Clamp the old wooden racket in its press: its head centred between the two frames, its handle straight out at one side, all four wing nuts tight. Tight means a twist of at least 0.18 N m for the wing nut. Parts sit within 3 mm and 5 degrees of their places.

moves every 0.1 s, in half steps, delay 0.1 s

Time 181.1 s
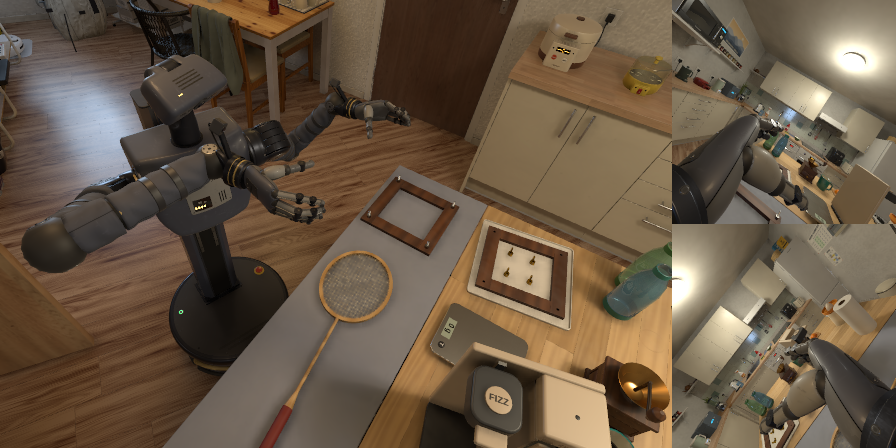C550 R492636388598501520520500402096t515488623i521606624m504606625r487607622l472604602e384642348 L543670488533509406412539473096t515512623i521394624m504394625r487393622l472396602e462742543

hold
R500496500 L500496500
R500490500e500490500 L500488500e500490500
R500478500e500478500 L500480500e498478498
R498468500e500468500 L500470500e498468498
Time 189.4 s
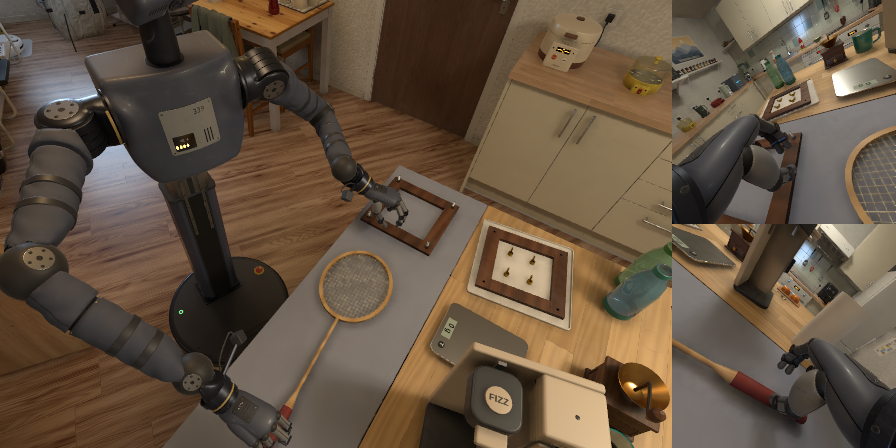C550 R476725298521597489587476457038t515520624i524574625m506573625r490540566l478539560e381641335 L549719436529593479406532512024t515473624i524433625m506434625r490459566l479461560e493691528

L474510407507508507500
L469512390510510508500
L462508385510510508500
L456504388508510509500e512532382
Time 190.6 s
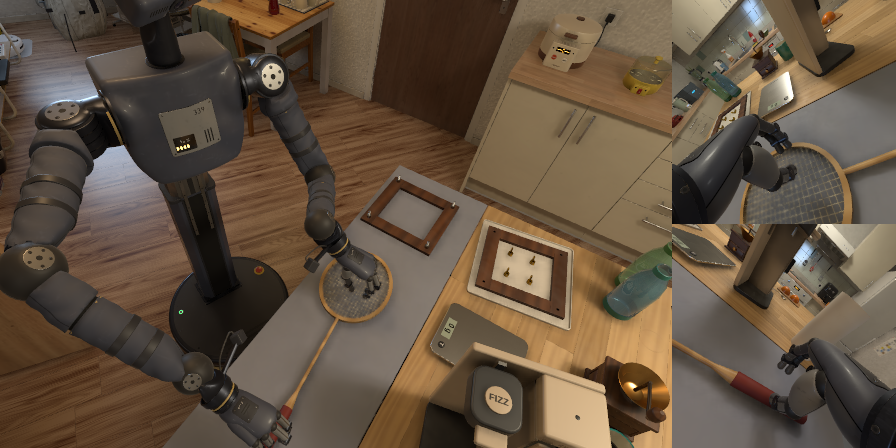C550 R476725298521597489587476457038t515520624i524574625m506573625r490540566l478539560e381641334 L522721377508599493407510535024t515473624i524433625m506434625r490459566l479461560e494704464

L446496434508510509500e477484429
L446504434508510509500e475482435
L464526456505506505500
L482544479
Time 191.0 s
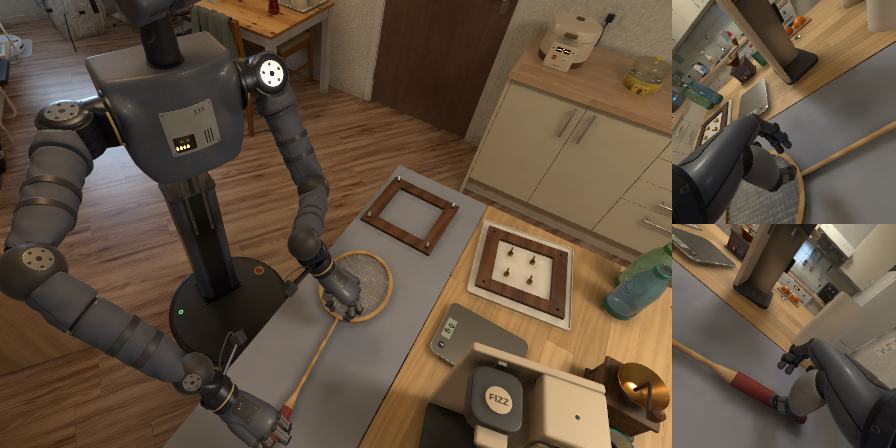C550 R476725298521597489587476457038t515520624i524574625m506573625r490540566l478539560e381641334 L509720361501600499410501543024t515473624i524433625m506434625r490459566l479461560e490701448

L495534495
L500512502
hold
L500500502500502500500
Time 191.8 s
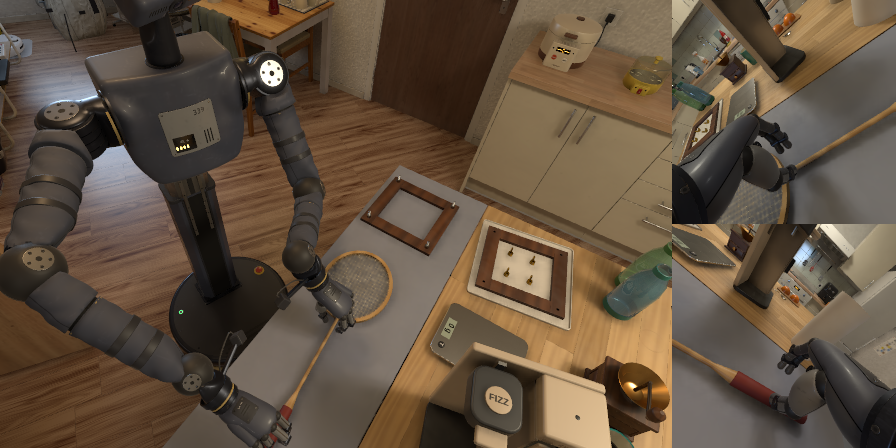C550 R476725297521597489587476457038t515520624i524574625m506573625r490540566l478539560e381641334 L507727359500600500410500544024t515473624i524433625m506434625r490459566l479461560e487701448

R497546505 L496542503
R498542500 L498540500
R498536500 L498536500
R500526500 L500526502
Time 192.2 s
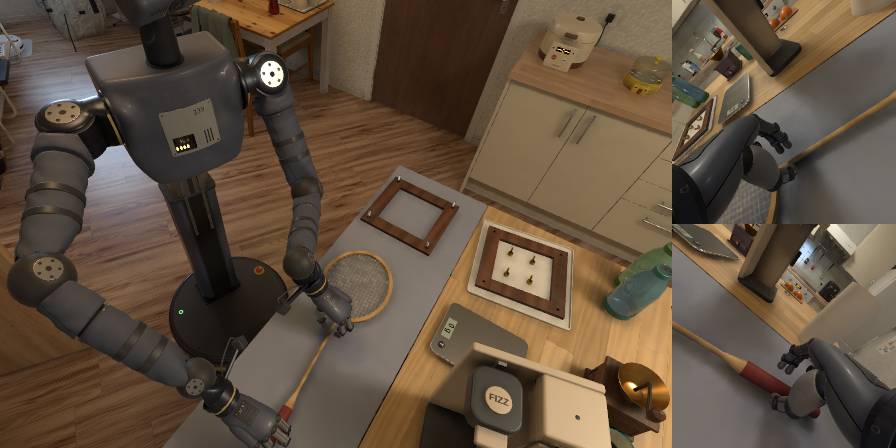C550 R476734298521597490587476457038t515520624i524574625m506573625r490540566l478539560e382649336 L506735359499600500410500544024t515473624i524433625m506434625r490459566l479461560e486703450

R500514500 L500514502
hold
hold
hold
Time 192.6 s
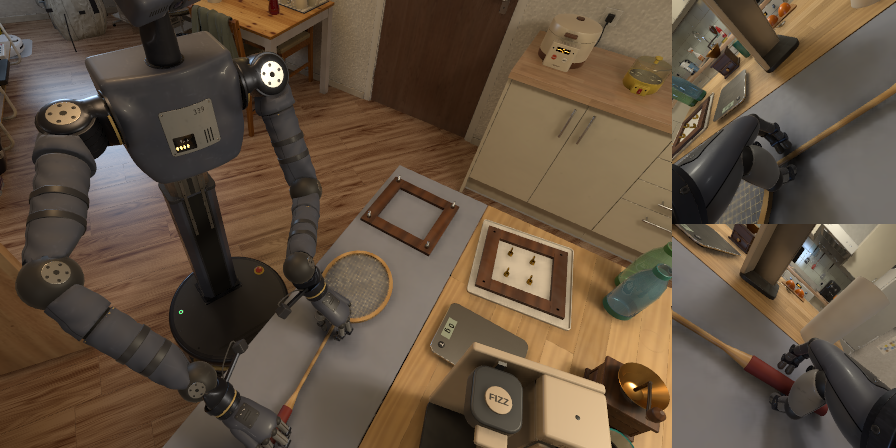C550 R475737298521597489587476457037t515521624i524574625m506573625r490540566l478539560e382652336 L506739359499600500410500544024t515473624i524433625m506434625r490459566l479461560e485704451

Rt500503500i500496500m500496500 Lt500495500i500504500m500504500
Rt500504500m500495500 Lm500505500
Ri500495500m500495500 Lt500495500i500505500m500505500
Rt500503500i500495500m500495500 Lt500496500i500505500m500505500
Rt500503500i500495500m500495500 Lt500496500i500505500m500505500
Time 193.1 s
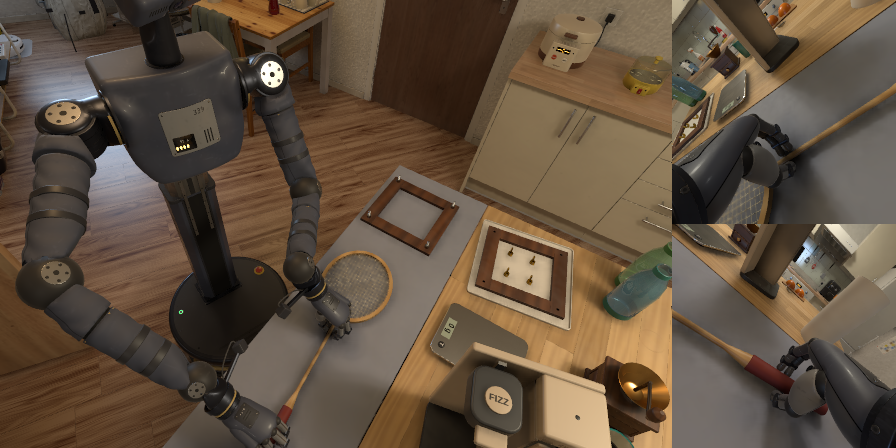C550 R475738298521597489587476457029t515525624i524569625m506568625r490540566l478539560e382652336 L506739359499600500410500544014t515467624i524438625m506439625r490459566l479461560e485704451

Ri500495500m500495500 Lt500496500i500505500m500505500
Rt500503500i500495500m501500500 Lt500501500i500505500m500505500
Rt500502500i500499500m500499500 Li500505500m500501500
Rt501509498i499497499m500495498r500500498l501500498 Lt500496499i500501499m500502499
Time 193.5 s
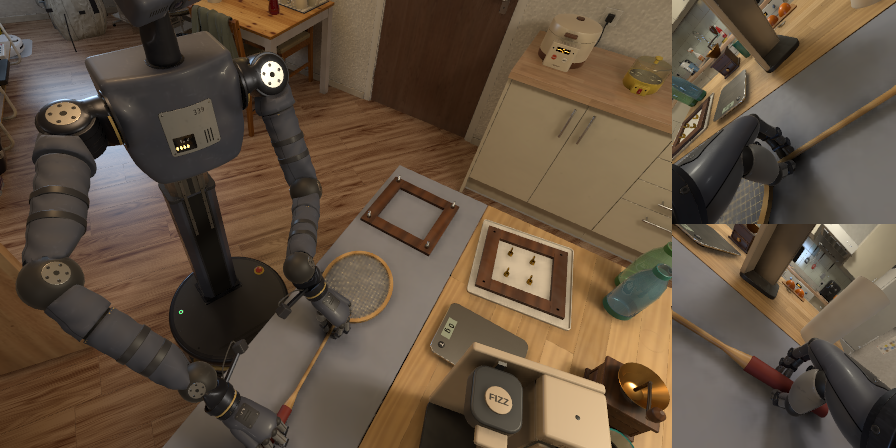C550 R475738298521597489587476457024t515526624i524564626m507565626r490540566l478539560e382652336 L506739359499600500410500544007t515466625i524444626m506444626r490459566l479461560e485704451

Rt501515496i499493498m499492497r500500497 Lt501487497i499503499m500504498r500500498l500500498
Rt501517495i499491497m500491496r500500497l501500497 Lt502480493i498506497m500507496r500500497
Rt501518495i499490497m500490497r500500497 Lt502481493i498508497m499509496l501500497
Rr500500497l501500497 Li498509496m499510495r500500497
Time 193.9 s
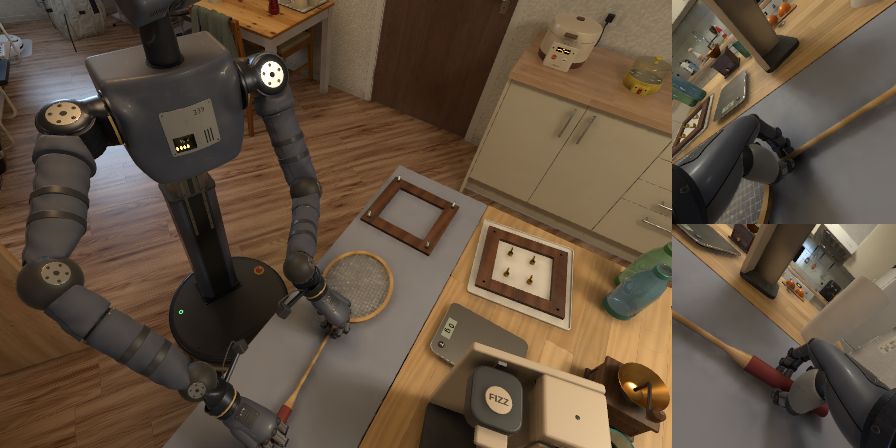C550 R475738298521597489587476457021t515528624i524564625m507564625r490540563l479539557e382652336 L506739359499600500410500544004t515463624i523444625m507444625r490459564l479461558e485704451

Rm499491497r500500497 Lr500500497l501499497
Rr500500497l500500498 Lr500500497
Rr500500497l500500498 Lr500500497l500500498
Lr500500497l500500498
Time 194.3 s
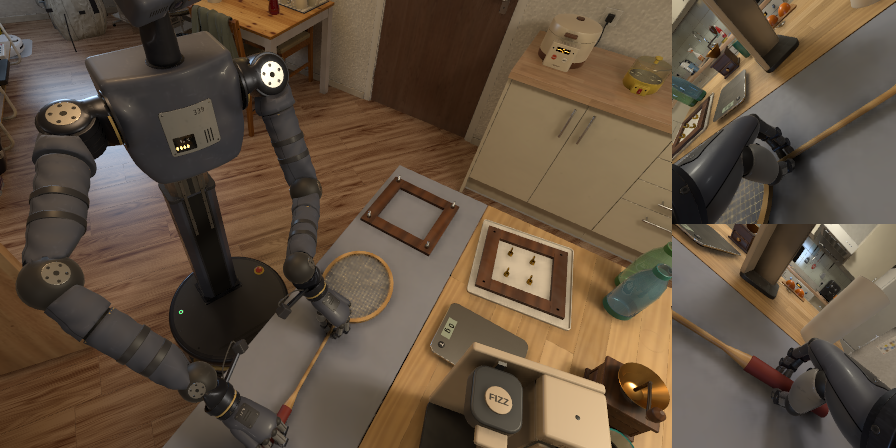C550 R475738298521597489587476457021t515528624i524563625m506563625r490540560l479539554e382652336 L506739359499600500410500544004t515463624i523444625m506444625r490460561l479460555e485704451

R500496502r500501498l500501498 L500494500
R503474506 L501472504r500499497l500499498
R506448511 L506448511e520492500
R513440530r500501499l500501499 L515442528e545486514
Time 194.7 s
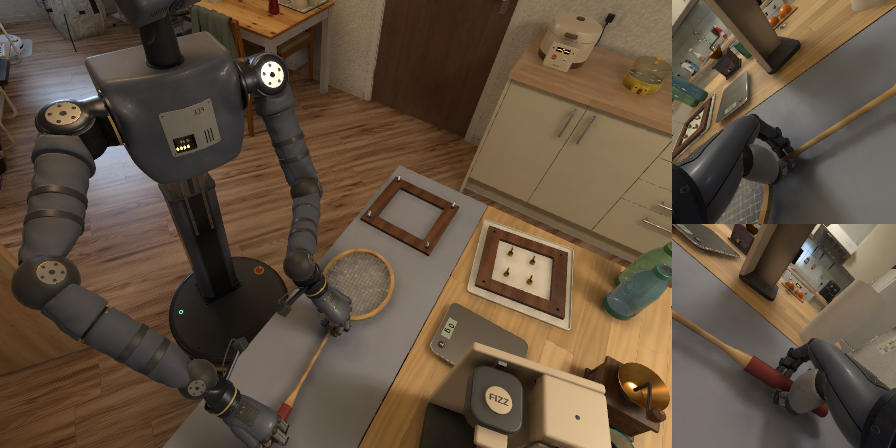C550 R476734299522597489587476457021t515528624i524563625m506563625r490541558l479540552e381651336 L507735360499600500410500544004t515463624i523444625m506444625r491459557l479460552e485704451

R523450551500502500500 L526448546r499499499l500499499e553488533
R535472571500504500500 L540468566500502500500e536504555
R541490586500504500500r499501499l500501500 L549488581502504500500e525512575
R543500594502504500500 L552498588502506500500
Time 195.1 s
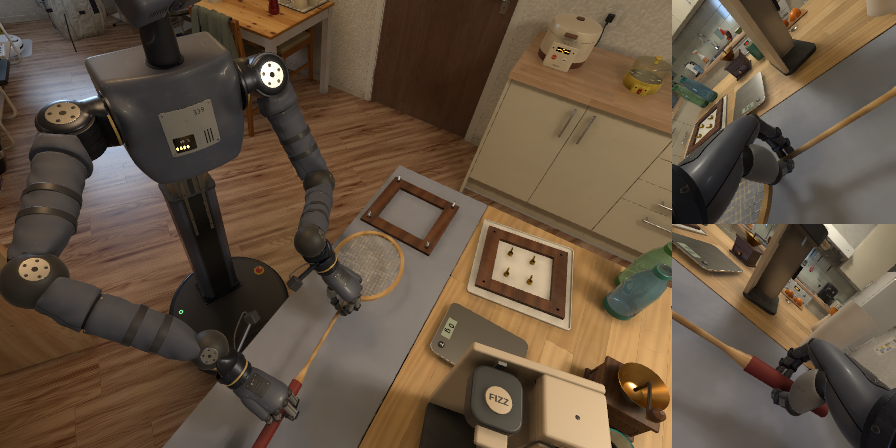C550 R482725311521597489586476455021t515528624i524563625m506563625r490542557l478541551e379648335 L514726371500600500411500545004t515463624i523445625m506444625r490458556l478458551e494703458

R543502594502504498500 L552500588
R541504594e535526514 L550502589500504500500
R541502592500504500500 L550500587500504500500
R542504592500504500500 L550500587502504500500
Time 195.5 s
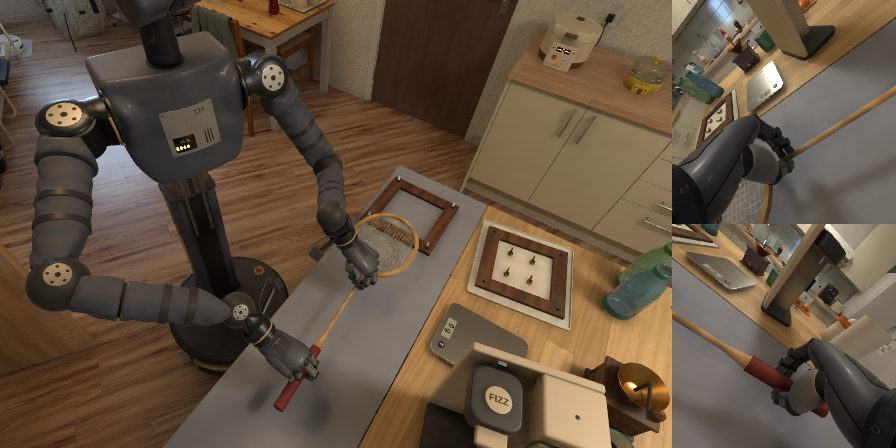C550 R491726332522597489585475453021t515528624i524563625m506563625r490542556l478542551e384655337 L525726391500600500413500549004t515463624i523445625m506444625r490458556l478458551e500703478

R543504594500504500500 L550502587502504500500
R541502594502504500500 L552500586500504500500
R541502592502504500500 L550500587500504500500
R541504592500504500500 L550500587502504500500e517456595
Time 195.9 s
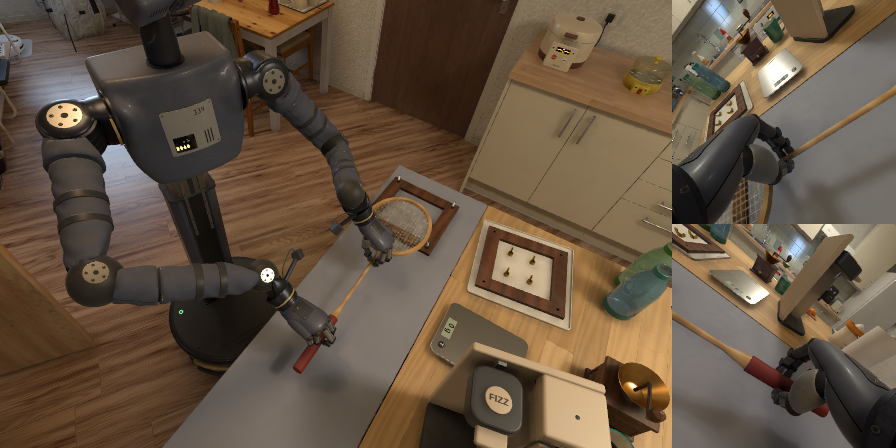C550 R501726352522597489583476449021t515528624i524563625m506563625r490542556l478542551e395660343 L537726410500600501414500551004t515463624i523445625m506444625r490458556l478458551e504699498

R542504590500504500500 L549502585502504500500e514450589
R539514583e560512542 L544512578500504500500e504454579
R532526569500502500500e558502541 L538524564
R523536549e549494534 L526536544
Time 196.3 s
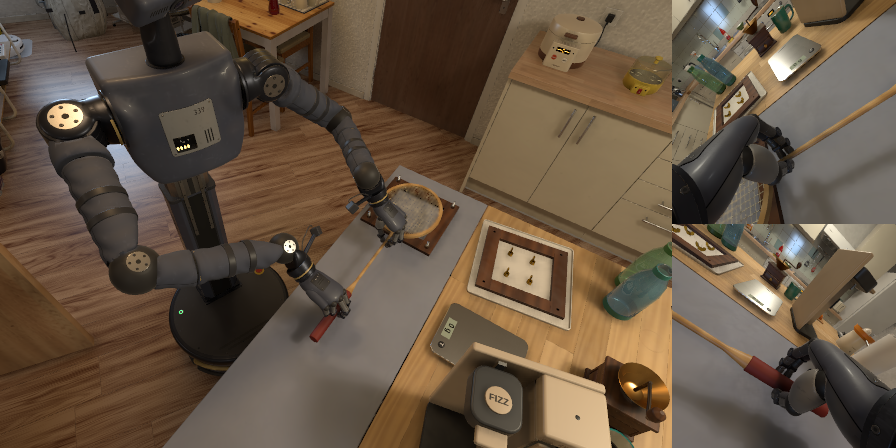C550 R510729371521597488581476447021t515528624i524563625m506563625r490542556l478542551e409664352 L547729428500600501416500554004t515463624i523445625m506444625r490458556l478458551e507689518

R513540526e535492526 L515540526
R504526511e519494515 L504526511502500500500
R500510502e507498505
L498500498
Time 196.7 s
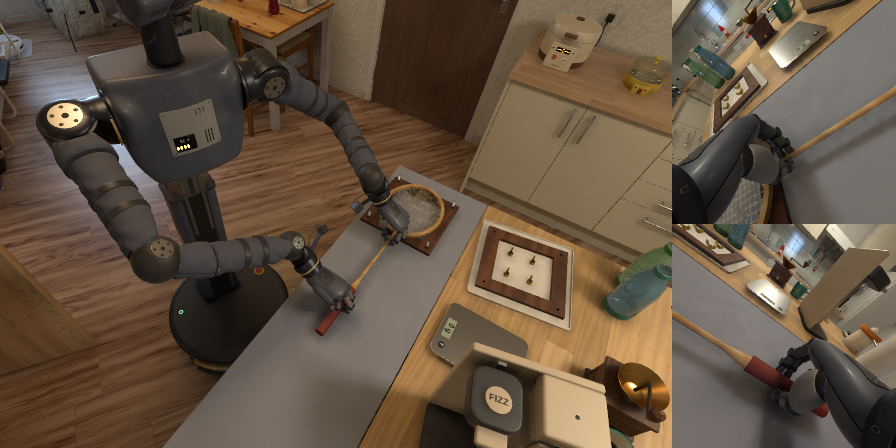C550 R512736377521597488581476447021t515528624i524563625m506563625r490542556l478542551e417663358 L550735433500600501416499554004t515463624i523445625m506444625r490458556l478458551e505686523

hold
hold
hold
R500506500 L500506500
R500510500e505500505 L498512500
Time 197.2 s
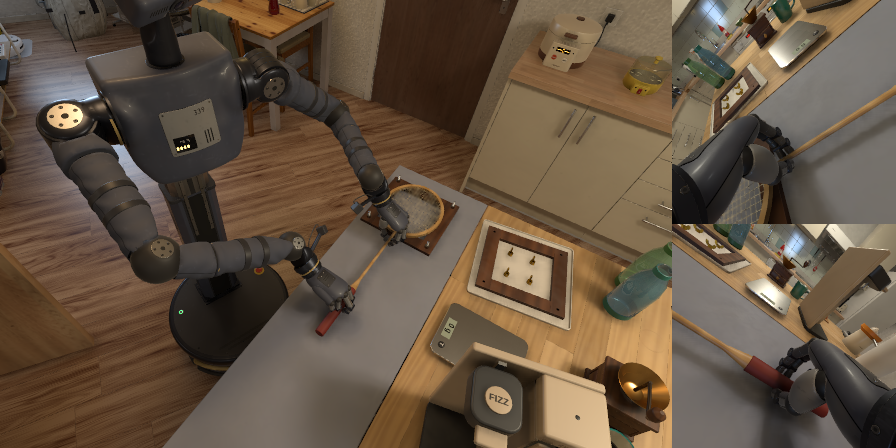C550 R512736376521597488581476447021t515528624i524563625m506563625r490542556l478542551e417663358 L550735433500600502416499554004t515463624i523445625m506444625r490458556l478458551e505687523

R500508500e505496503 L498508500
hold
hold
hold
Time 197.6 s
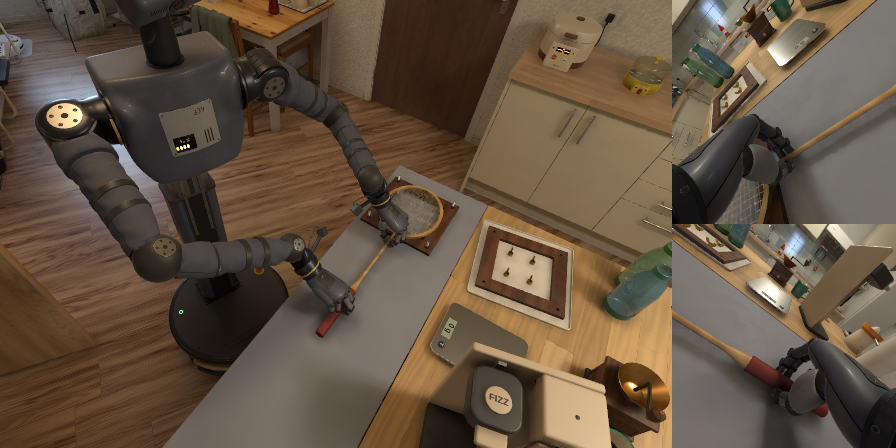C550 R513737376521597488581476447021t515528624i524563625m506563625r490542556l478542551e418663358 L550737433500600502416499554004t515463624i523445625m506444625r490458556l478458551e504687523

Rt501509498i499496499m500496499 L500500500t501491498i499504499m500505498
Rt501500500i500499500m500499500 Lt500499500i500500501m500501500
Rt500498500i500501500m500501500 Lt500501500i500499500m500498500
Rt500498500i500503500m500503500 Lt500502499i500497499m500497499
Rt500497500i500504500m500504500 Lt500503499i500496499m500496499
Rt500493500i500509500m500509500r500499502l500499501 Lt500508500i500492500m500492500r500501502l500501501
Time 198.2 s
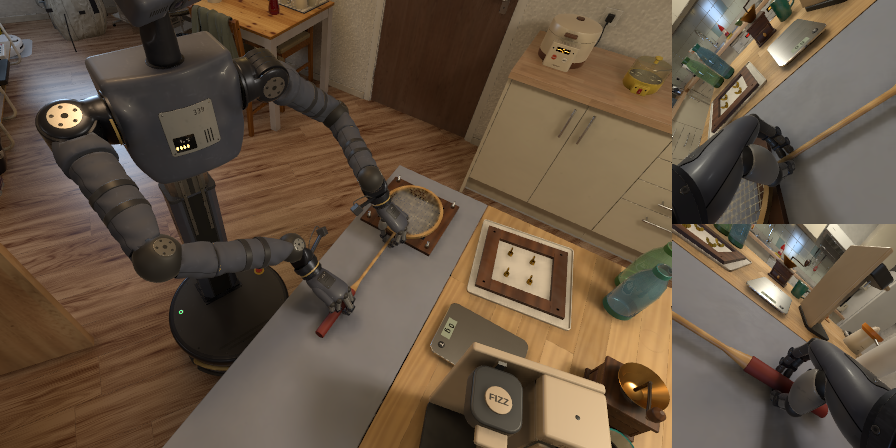C550 R513737376521597488581476447026t515525624i524566625m506566626r490542556l478542551e418663358 L550737433500600502416499554009t515466624i523442625m506442625r490458556l478458551e504687523

Ri500509500m500509500r501497503l500500503 Li500492500m500492500l500501504
Rt500496500i500506500r500499506l500499503 Li500494500r500501506l500501503
Rr500499504l501498506 Lm500497500r500501504l501501505
Rr500500503
